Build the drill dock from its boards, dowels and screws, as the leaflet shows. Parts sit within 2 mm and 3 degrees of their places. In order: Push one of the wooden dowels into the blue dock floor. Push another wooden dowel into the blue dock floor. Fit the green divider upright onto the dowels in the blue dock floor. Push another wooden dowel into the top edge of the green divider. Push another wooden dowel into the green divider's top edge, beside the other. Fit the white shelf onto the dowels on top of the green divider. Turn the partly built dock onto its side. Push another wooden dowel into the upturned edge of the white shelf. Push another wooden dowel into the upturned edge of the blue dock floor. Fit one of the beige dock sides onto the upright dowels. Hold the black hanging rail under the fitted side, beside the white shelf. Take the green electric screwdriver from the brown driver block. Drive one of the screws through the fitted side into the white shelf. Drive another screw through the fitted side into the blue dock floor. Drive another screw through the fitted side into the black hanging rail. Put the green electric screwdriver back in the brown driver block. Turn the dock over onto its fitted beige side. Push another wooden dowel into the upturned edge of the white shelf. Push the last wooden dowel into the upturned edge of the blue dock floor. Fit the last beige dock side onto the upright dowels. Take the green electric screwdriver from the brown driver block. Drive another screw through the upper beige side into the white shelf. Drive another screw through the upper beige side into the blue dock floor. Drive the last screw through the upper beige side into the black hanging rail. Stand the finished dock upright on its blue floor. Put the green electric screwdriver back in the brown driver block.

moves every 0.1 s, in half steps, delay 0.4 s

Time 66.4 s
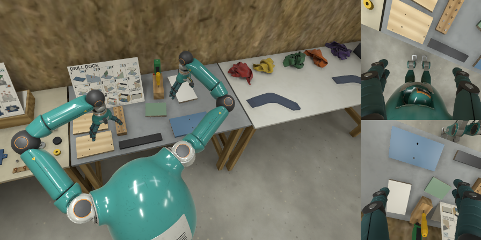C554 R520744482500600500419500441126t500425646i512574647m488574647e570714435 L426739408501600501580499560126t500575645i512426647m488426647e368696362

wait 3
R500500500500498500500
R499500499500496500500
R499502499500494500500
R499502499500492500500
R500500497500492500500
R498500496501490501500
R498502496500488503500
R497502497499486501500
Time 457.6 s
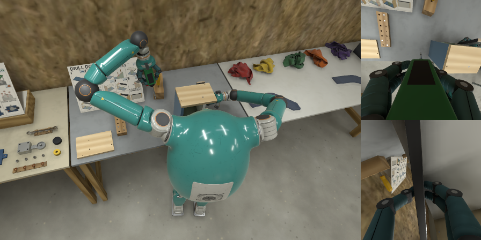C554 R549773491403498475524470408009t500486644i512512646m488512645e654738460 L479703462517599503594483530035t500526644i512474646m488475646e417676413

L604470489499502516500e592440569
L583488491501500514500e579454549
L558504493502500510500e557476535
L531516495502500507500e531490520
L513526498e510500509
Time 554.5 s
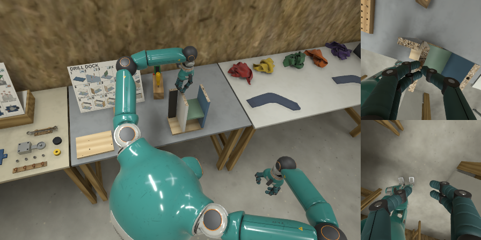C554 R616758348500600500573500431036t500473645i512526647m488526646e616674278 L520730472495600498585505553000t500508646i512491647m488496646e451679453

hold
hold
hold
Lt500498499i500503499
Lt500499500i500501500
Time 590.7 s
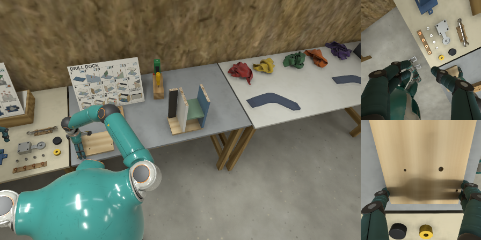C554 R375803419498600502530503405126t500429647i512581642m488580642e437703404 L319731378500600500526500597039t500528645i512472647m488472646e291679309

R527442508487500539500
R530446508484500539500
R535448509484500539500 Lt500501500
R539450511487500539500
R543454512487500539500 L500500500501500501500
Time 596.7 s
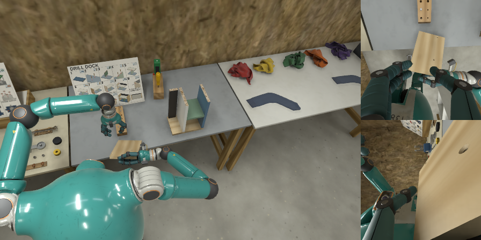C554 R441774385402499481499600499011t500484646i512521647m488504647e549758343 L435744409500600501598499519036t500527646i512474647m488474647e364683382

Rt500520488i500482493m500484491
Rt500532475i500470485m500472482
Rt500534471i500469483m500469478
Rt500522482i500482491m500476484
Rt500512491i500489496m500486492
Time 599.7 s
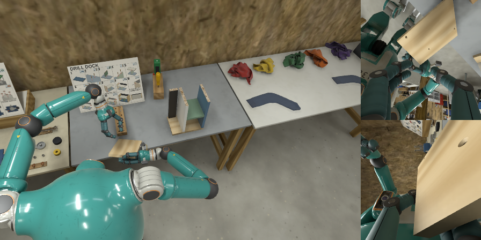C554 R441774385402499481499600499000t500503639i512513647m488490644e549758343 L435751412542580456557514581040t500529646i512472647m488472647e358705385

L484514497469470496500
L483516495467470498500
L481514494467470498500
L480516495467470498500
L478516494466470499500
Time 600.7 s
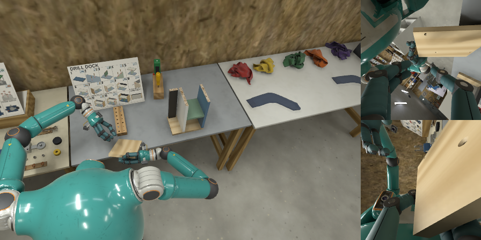C554 R441774385402499481499600499000t500503639i512512646m488490644e549758343 L427758411572549451512561578040t500529646i512472647m488472647e340721380

Rm500509505 L474516490466474499500
L472516489463474499500
Rt500496502 L474516487463474499500
L474516487465474501500
L474518487465474501500
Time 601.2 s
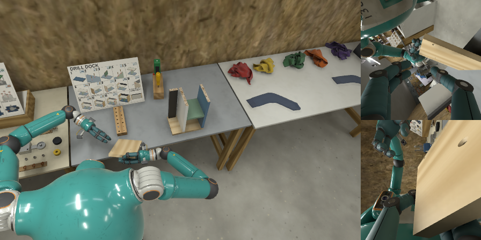C554 R441774385402499481499600499000t500503639i512512646m488490644e549758343 L421762409585534459493583555040t500529646i512472647m488472647e328728373

L472518486463474499500
L472518486462474498500
L474516487463476499500
L474518487463476499500
L475520486463476499500
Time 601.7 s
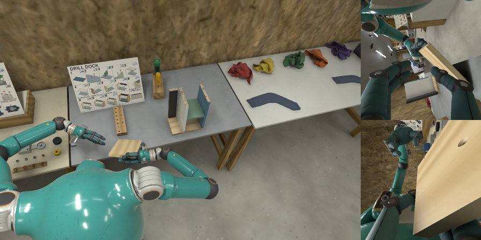C554 R441774385402499481499600499000t500502639i512512646m488490644e549758343 L414766406594522472484596521040t500529646i512472647m488472647e317733363

L478520486463478499500
L482516490469480499500
L487514494472482499500
L491512495477486498500
L494510495482490500500
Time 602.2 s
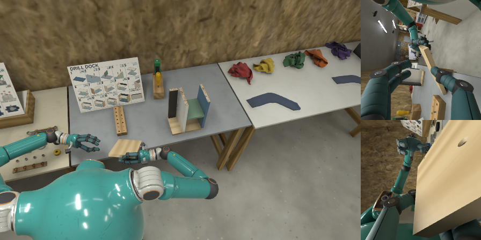C554 R441774385402499481499600499000t500502639i512512646m488490644e549758343 L406771402598514489484597481040t500529646i512472647m488472647e307736352

L497510495483490498500
L498510496484490499500
L500510497484490499500
L501508499484490499500
L503510500484492499500
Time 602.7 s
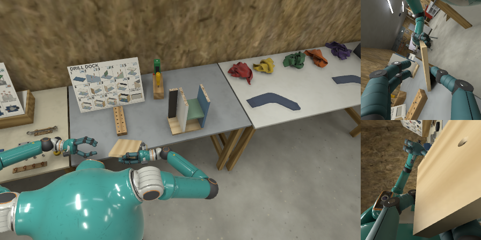C554 R441774385402499481499600499000t500502639i512512646m488490644e549758343 L403775400599512501490589456040t500529646i512472647m488472647e303737346

L513512501487492499500
L530512503490492499500
L541510505492496500500
L540506506494498500500
L533504505
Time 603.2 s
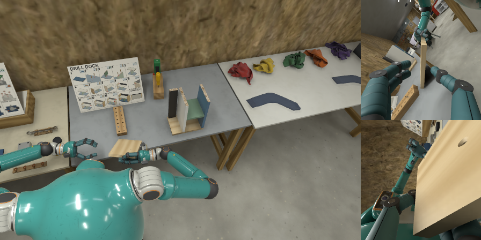C554 R441774385402499481499600499000t500502639i512512646m488490644e549758343 L403778400599512509495581442040t500529646i512472647m488472647e302737344

hold
hold
hold
L500500500
hold
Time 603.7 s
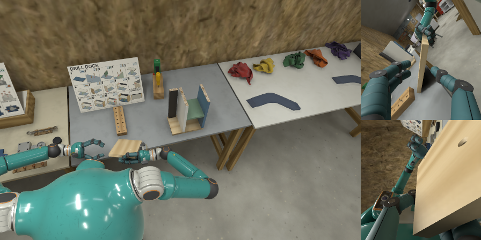C554 R441774385402499481499600499000t500502639i512512646m488490644e549758343 L412780401599512512498577437040t500529646i512472647m488472647e306741347

hold
hold
hold
L500504500
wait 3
L509508505503502500500
L519514512507506498500
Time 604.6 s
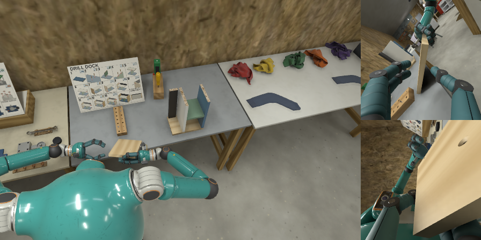C554 R441774385402499481499600499000t500503639i512512646m488490644e549758343 L413781401599512512498578437040t500529646i512472647m488472647e306741347

L533516514507506498500
L542514513504504498500
L549510509
L548508506
L550506504
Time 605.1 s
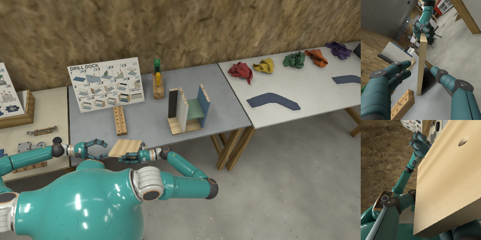C554 R441774385402499481499600499000t500503639i512512646m488490644e549758343 L415783403599511510497580440040t500529646i512472647m488472647e309743349

L548506506
L541504505
L533504502
L518502500
hold
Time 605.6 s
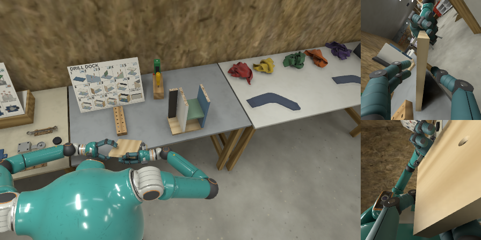C554 R441774385402499481499600499000t500503639i512512646m488490644e549758343 L429785405599510508497580440040t500529646i512472647m488472647e318748355

hold
hold
Lt500495500i500505500m500505500
Li500506500m500506500
Lt500495500m500506500
Lt500495500i500506500m500506500
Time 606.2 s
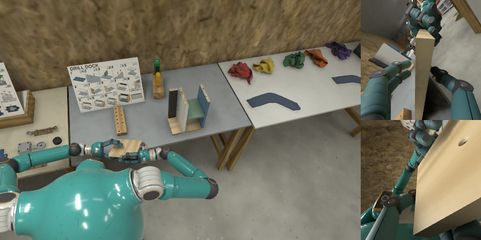C554 R441774385402499481499600499000t500503639i512512646m488490644e549758343 L435786405599510509497580440040t500529646i512472647m488472647e322750358

Lt500495500i500506500m500506500
Lt500495500i500506500m500506500
Lt500495500i500506500m500506500
Lt500495500i500506500m500506500
Lt500495500i500506500m500506500
Lt500495500i500503500m500504500
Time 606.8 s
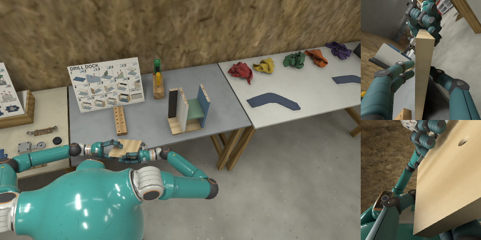C554 R441774385402499481499600499000t500503639i512512646m488490644e549758343 L435786405599510509497580440024t500521646i512480647m488480647e322750358

Lt500483492i500513494m500514494
Lt500468480i500526486m500526485
Lt500459468i500535478m500536477
Lt500460469m500535478
L500500500t500460470i500535479m500536479
Lm500536478
hold
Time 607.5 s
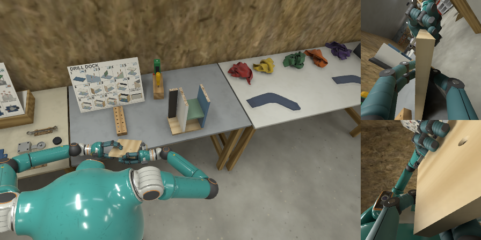C554 R441774385402499481499600499000t500503639i512512646m488490644e549758343 L435786405599510509497580440009t500514645i512487647m488487647e322750358

R501500499 L500498500501502501500
R504498490t500489503i500502500m500516506 L500496500504502501500
R510496480t500477504i500510501m500529507 L500492503510500501500
R526496477t500469504i500515501m500536507 L499486504515500498500
R543498485t500470504i500513500m500535507 L499482507518500498500
R564502501 L499480510520500499500
R578502518t500486502m500525503 L498478511520500499500
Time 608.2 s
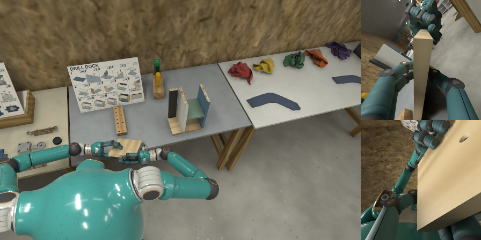C554 R442774384402499481499600499000t500501638i512512646m488489644e549758342 L435785405599511508496582442009t500513644i512487646m488487647e322750358

R576500538499502501500t500496502m500511500 L492474512520502499500
R565500553494508500500m500506499 L488472511518504498500
R540500563486516501500t500500502m500502499 L477472511511508497500
R514498566480524501500e499500510 L468474512505512497500
R495498565477528501500t500501501m500500499 L465474512503514500500
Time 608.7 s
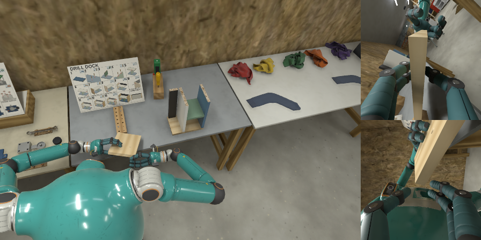C554 R458774384402500482500600499037t500471642i512526647m488524650e554752335 L434780408599508510497590457009t500513644i512487647m488487647e322750358

R491498564476528500500t500501501 L467474510503514500500t500461471i500536477
R491498561476530500500m500500499 L469476510501512499500
R488498559479528500500m500500499 L474480509501510499500
R479498551482524500500 L481484507501508499500
R471498541484518499500 L488490505
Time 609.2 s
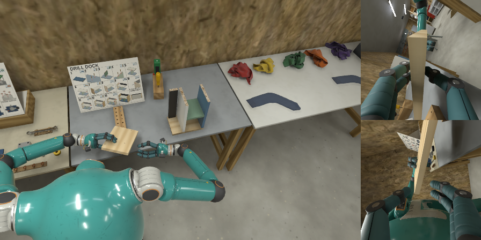C554 R464774402400497501497599484039t500471644i512527647m488528648e555751338 L427773411600507500494593465009t500513644i512487647m488487647e319745359

R470498527493512499500t500500501 L493494502500502500500
R471498514
R482500505
R494502500499500499500 L500500500501500499500
hold
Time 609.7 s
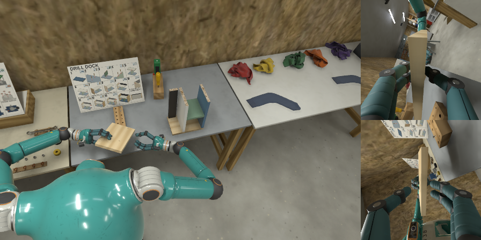C554 R459773416402499522492594468038t500472645i512527647m488527647e553753341 L421769412600506493492594466009t500513644i512487647m488487647e319740361

R501500499500500500500
hold
R500500500
R499500501500500503500
R490506499499502507500
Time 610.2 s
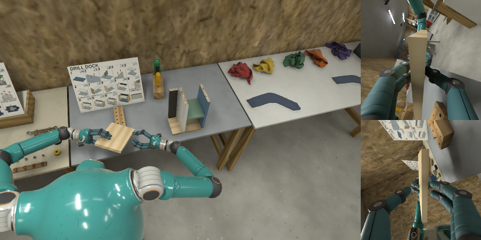C554 R456773418403500523492594467038t500472646i512527647m488527647e552754343 L421769412600506493492594466009t500513644i512487647m488487647e319740361

R479512497498502511500
R462512501498502511500
R451506507499502510500
R444500512 L500498500t500462472i500537477
R444496512
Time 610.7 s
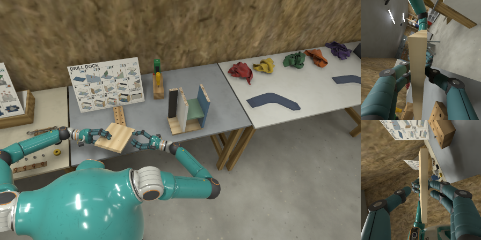C554 R454774417403497524488594467038t500472646i512527647m488527647e551756342 L421769412600506493492594466009t500513644i512487647m488487647e319740361

R445494513
R451494513
R458496511
R469498507
R483498504
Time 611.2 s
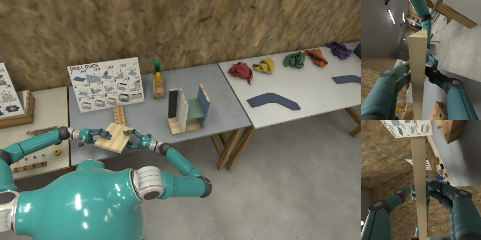C554 R440774420404491525483593466038t500472646i512527647m488527647e543765347 L421769412600506493492594466009t500513644i512487647m488487647e319740361

hold
hold
hold
Rt500505500i500495500m500494500
hold
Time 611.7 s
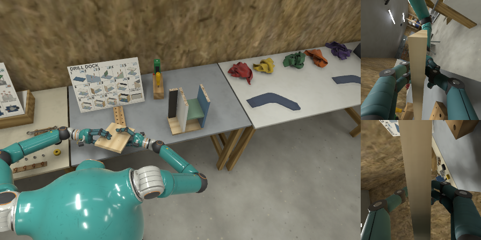C554 R432773422404491525483593466038t500472646i512527647m488527647e539767353 L421769412600506493492594466009t500513644i512487647m488487647e319740361

Rt500505500i500495500m500494500
Rt500505500i500495500m500494500
Rt500505500i500495500m500494500
Rt500505500i500495500m500494500
Rt500505500i500495500m500494499
Rt500505500i500495500m500494499
Rt500505500i500495500m500499499
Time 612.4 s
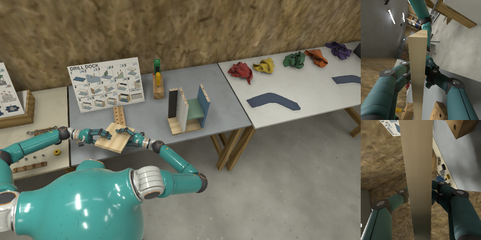C554 R432773422404491525483593466026t500477646i512521647m488521647e539767353 L421769412600506493492594466009t500513644i512487647m488487647e319740361

Rt500505500i500495500
Rt500509496i500494497m500492497
Rt500525486i500480490m500478490
Rt500537473i500468482m500467482
Rt500540470i500466480m500465480
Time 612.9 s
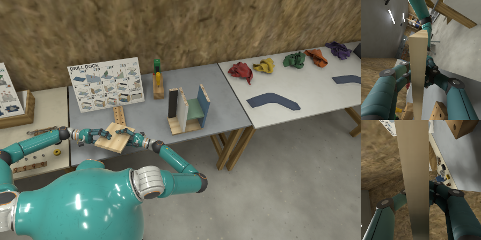C554 R432773422404491525483593466014t500484646i512515647m488515647e539767353 L421769412600506493492594466009t500513644i512487647m488487647e319740361

Ri500466480m500465480
Rt500538471 Lt500462473i500537476m500537477
hold
hold
L500500500500500500500t500479489i500521490m500520490
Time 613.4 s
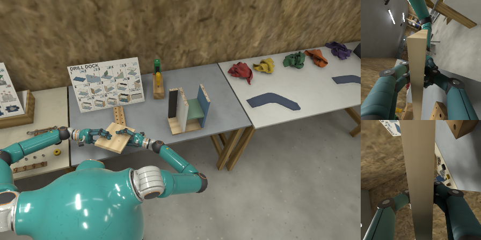C554 R432773422404491525483593466009t500488644i512514646m488514646e539767353 L421769412600506493492594466009t500513644i512487647m488487647e319740362

Lt500500499i500501500m500501500
Lt500501500i500499500m500499500
Lt500502500i500497500m500497500
Lt500502500i500497500m500497500
Lt500508500i500491499m500491499
Rt500537473i500465479m500463479 Lt500518500i500485499m500485499
Lt500515501
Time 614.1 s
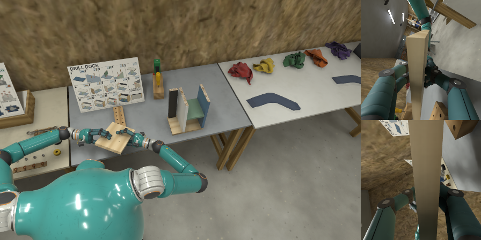C554 R432774422404491525483593466009t500488644i512514646m488514646e539767353 L421769412600506493492594466013t500516644i512485647m488485647e319740362

Lt500508501
Lm500497500
hold
hold
L497500500
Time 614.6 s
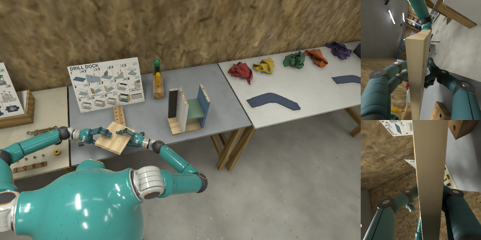C554 R432774422404491525483593466008t500489644i512514646m488515646e539767353 L421769412600506493492594466043t500531645i512471646m488471646e319740362

hold
L489500501
L476498500
L460496502
L448496504
L442498505
L444496503
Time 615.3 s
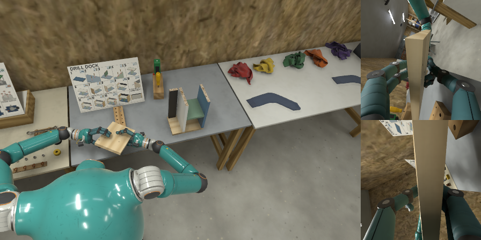C554 R432773422404491525483593466008t500489644i512514646m488515646e539767353 L420769412600506493492594466045t500532646i512469646m488470646e318740361

Rt500536474i500464478m500463478 L456498504
L480498501
L496500499
hold
hold
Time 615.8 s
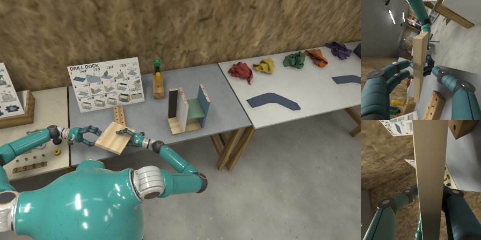C554 R432773422404491525483593466008t500489644i512514646m488515646e539767353 L406768413600506493492594466045t500532646i512469646m488470646e312737357

R503498476e512494487 L477496498500502500500t500509500i500492500m500491500
R507496444e522490463 L455492497504504501500t500517500i500483500m500483500
R509496414499500501500 L453486487513512501500t500524500i500476500m500476500
R510492399 L463480472521522500500t500521500i500479500m500479500
R510494402 L470478462526528501500
R509492414 L469474459530532503500
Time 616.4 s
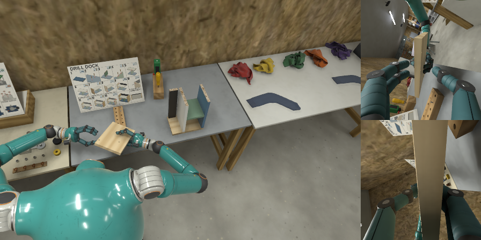C554 R432773420404491525483593467008t500489644i512514646m488514646e540767352 L402767413600506492492594466048t500533646i512468646m488468646e311736356

R508494437 L468472461531534501500
R505496456 L467472462531534501500
R502498477 L464470465531534501500
L461470465530534503500
R500500500 L458472465530534503500
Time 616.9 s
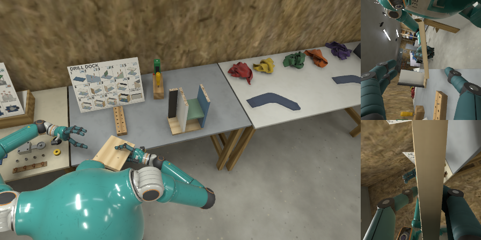C554 R435772396404491525482593467008t500489644i512514646m488514646e546764332 L391762405596511474486598488100t500559646i512443647m488443647e308731355

L456472468531534501500
L454470470531534501500
Rt500536475m500462477 L452470473530534503500
L449470476531534504500
L448470477533534502500
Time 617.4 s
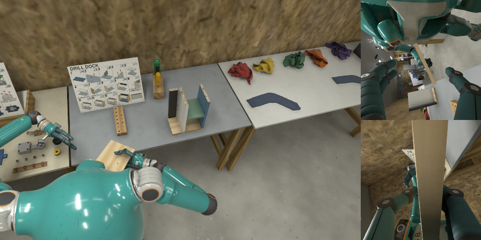C554 R435772390404491525482593467008t500489644i512514646m488514646e547762327 L380755395584524451485596522101t500560646i512442647m488442647e306723356

L445470478531534501500
L442470481530534503500e491462489
L441470485530534503500e491454489
L438470488530534503500e491444486
L436472488530534503500e490440481
